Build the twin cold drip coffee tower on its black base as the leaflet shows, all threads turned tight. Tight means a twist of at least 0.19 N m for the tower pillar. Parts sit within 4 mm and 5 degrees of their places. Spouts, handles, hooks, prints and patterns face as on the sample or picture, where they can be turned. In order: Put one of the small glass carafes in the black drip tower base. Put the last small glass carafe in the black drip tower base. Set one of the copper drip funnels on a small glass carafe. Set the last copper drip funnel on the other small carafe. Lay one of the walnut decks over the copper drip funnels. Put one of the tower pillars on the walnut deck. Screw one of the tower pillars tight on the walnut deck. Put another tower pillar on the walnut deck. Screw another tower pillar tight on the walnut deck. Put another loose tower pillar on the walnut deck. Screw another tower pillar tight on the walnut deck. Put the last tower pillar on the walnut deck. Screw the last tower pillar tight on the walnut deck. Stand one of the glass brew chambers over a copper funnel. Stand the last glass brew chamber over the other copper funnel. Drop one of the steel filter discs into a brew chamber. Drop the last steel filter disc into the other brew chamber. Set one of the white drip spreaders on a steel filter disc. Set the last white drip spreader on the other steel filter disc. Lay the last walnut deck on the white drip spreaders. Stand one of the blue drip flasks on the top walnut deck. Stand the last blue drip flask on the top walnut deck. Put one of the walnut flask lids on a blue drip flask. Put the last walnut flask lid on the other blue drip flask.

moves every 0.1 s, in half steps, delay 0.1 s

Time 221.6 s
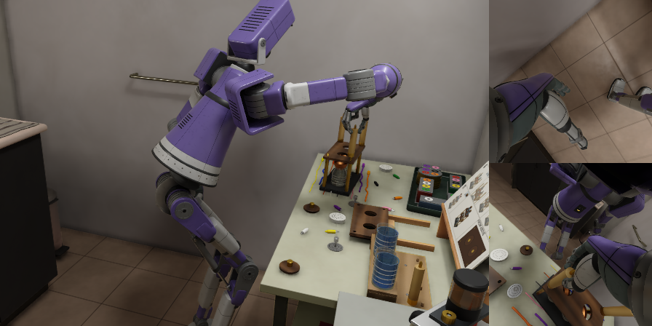C521 R611624654501600501400500509017t514528624i524560625m507561625r490543556e595571597 L453760733475560424492420440096t515512623i521394624m504394625r487393622e439653716

R500516500
R502516499500502500500
R502510499500520500500
R500504500500544500500
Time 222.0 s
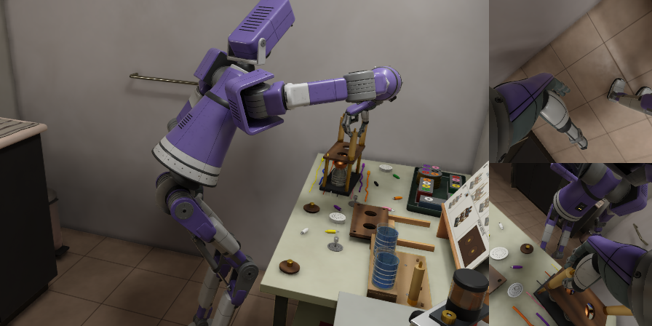C521 R611627654501600501401500510017t514528624i524560625m507560625r490543556e595572597 L453760733475560424492420440096t515512623i521394624m504394625r487393622e439653716

R500504500500574500500e485500438
R502504501500596500500
R502504499501608502500e467492409
R502502499501610502500
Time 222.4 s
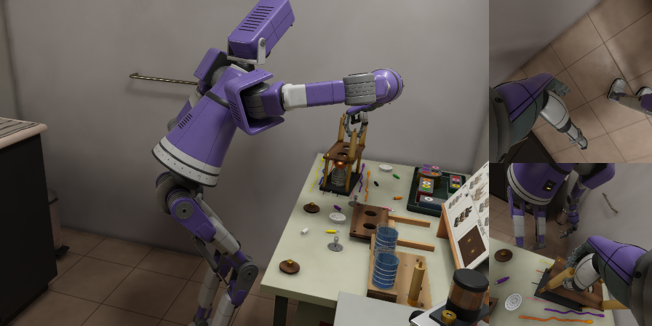C521 R611627655501600500421501561017t514528624i524560625m507560625r490543556e592572586 L453760733475560424492420440096t515512623i521394624m504394625r487393622e439653716

R502504499501608502500
R504504499500610500500t504517495
R504504499502600499500
R502504499502592499500
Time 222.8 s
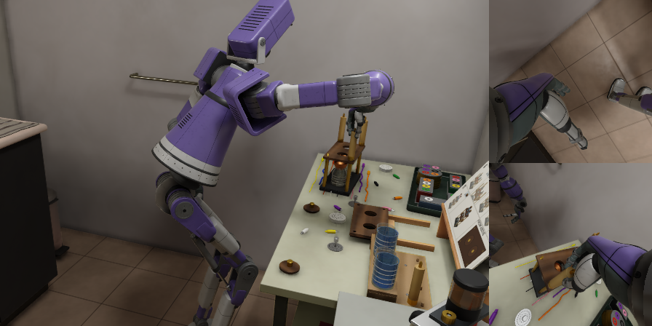C521 R612627655501600499484501599017t515529624i524560625m507561625r490543556e584570570 L453760733475560424492420440096t515512623i521394624m504394625r487393622e440652716

R502504499502584501500e476492471
R502504499502580501500e486506479
R500504500500582500500e497516488
R500504500500586500500e508524500
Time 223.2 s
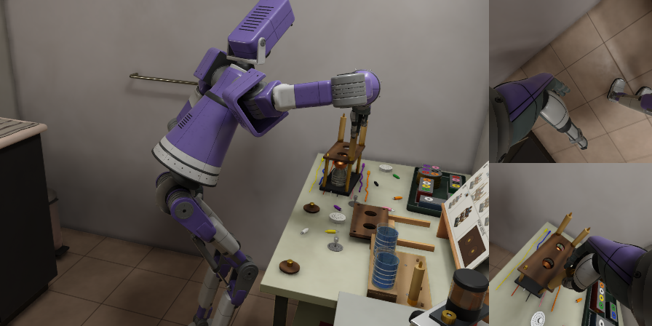C521 R612627655500600500542500591017t515529624i524560625m507561625r490543556e579568563 L453760733475560424492420440096t515512623i521394624m504394625r487393622e439653716

R500504500500594500500e520516520
R500504500500602500500
R500504500500604500500
R501504502499610498500
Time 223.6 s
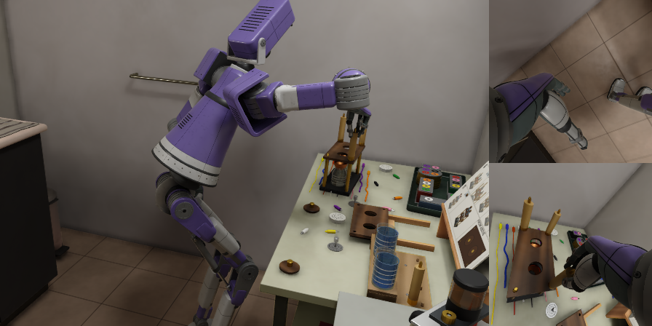C521 R612627655499600500589501545017t515529624i524560625m507561625r490543556e582570567 L453760733475560424492420440096t515512623i521394624m504394625r487393622e439653716

R501504502499610498500e539462606
R499504502499610498500
R499504502498610501500e524466612
R499504502498598501500
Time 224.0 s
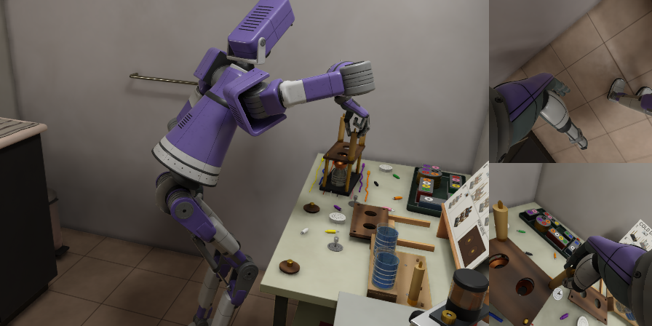C521 R612627655500600501595500469017t515529624i524560625m507561625r490543556e589563585 L453760733475560424492420440096t515512623i521394624m504394625r487393622e439652716

R499502502498576501500
R499502502500550500500
R499502502500524500500
hold
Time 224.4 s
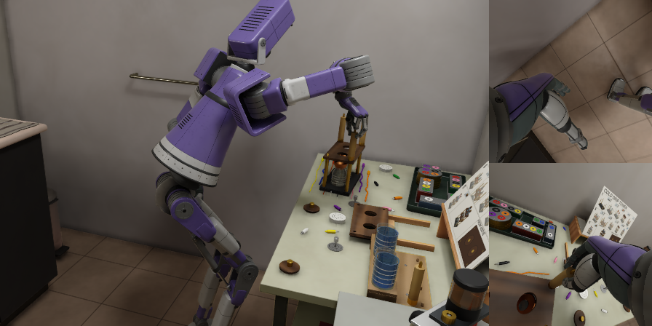C521 R612627654500600501571500430017t514529624i524560625m507561625r490543556e592561599 L453760733475560424492420440096t515512623i521394624m504394625r487393622e439653716

hold
R499504504498496501500t503513497i498493498m499492497
R499504504500490500500t501504499i499498499m500497499
R499504502500472500500t500499500i500501500m500501500e495494483
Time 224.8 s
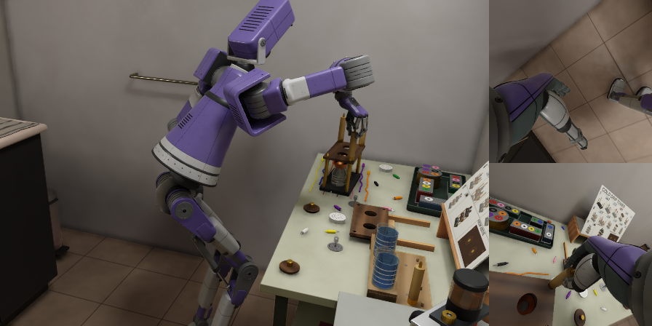C521 R612627654500600500571500430017t515529624i524561625m506562625r490543556e592561600 L453760733475560424492420440096t515512623i521394624m504394625r487393622e439653716

R501504502500452500500t500498500i500501500
R501502502500426500500t500498500i500501500m500501500
R500500500500406500500t500498500i500502500m500502500e483514413
R500498500500396500500t500495500i500507500m500507499r500499502
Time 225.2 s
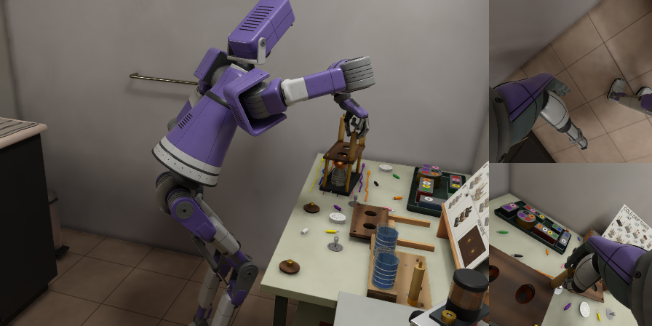C521 R612628655500600500593500464022t515527624i524562625m507564626r490543556e591561593 L453760733475559424492420440096t515512623i521394624m504394625r487393622e439653716

R500500500500394500500i500507500m500508499r500499505e468526397
R500500500500392500500t500498500m500505500r500499505
R499500498502392499500m500501500r500499505
R499500498502398501500i500501500r500499505e465534431
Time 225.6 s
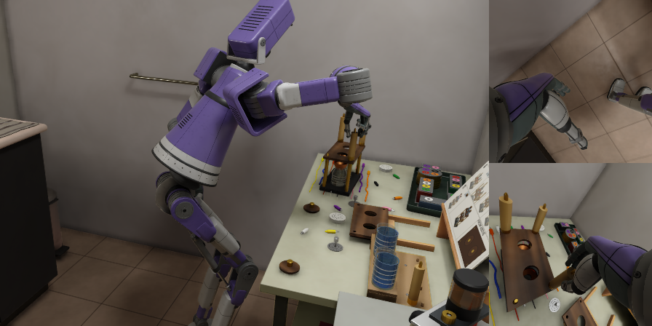C521 R612628655500600499592500539033t515523624i524570625m507572625r490542560e585566573 L453760733475560424492420440096t515512623i521394624m504394625r487393622e439652716

R502500499502402501500r500499504
R502498499502406499500r500499503
R502500499500412500500
R504500499500412500500e512532505
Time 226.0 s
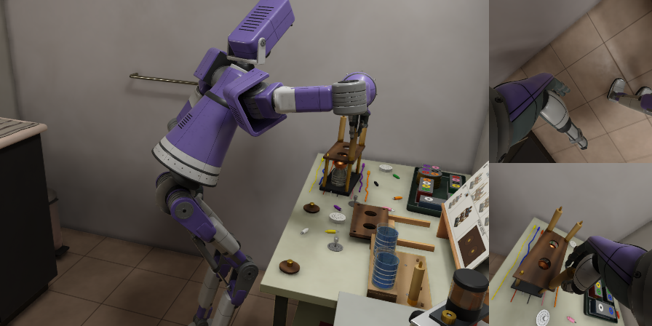C521 R612628655500600500546500589033t515523624i524570625m507571625r490540565e580573562 L453760733475560424492420440096t515512623i521394624m504394625r487393622e439653716

R502500501501406502500e524538520
R500502500501398502500
R500500500500396500500
R501500502500390500500
